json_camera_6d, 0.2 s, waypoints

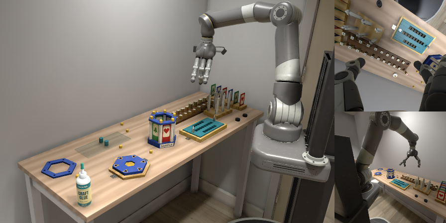R 190 -184 1778, -4 92 40, -29 37 -88, 129, tips 0 -78 176, 30 124 158, 0 74 178, -30 124 158. Base. Camera 788, 4 -91 -40
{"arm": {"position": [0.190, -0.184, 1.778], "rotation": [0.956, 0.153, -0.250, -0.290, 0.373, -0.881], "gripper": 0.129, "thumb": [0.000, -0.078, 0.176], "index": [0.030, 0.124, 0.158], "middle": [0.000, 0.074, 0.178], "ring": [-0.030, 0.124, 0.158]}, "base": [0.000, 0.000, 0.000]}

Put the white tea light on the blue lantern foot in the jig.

{"arm": {"position": [0.160, -0.166, 1.789], "rotation": [0.956, 0.154, -0.249, -0.290, 0.372, -0.882], "gripper": 0.112, "thumb": [0.000, -0.071, 0.176], "index": [0.030, 0.125, 0.157], "middle": [0.000, 0.062, 0.178], "ring": [-0.030, 0.125, 0.157]}, "base": [0.000, 0.000, 0.000]}
